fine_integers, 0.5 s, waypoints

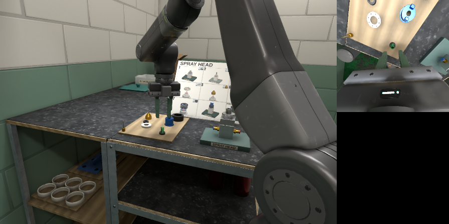R 594 128 1000, 0 0 -100, 8 -100 0, 32. Base. Camera -134 236 1237, 94 -16 -30, -16 -99 3
59362,12822,99985,-31363,-1229,45,3233,0,0,0

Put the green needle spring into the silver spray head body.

59508,12809,95193,-31375,-1220,-55,3233,-2,-23,1
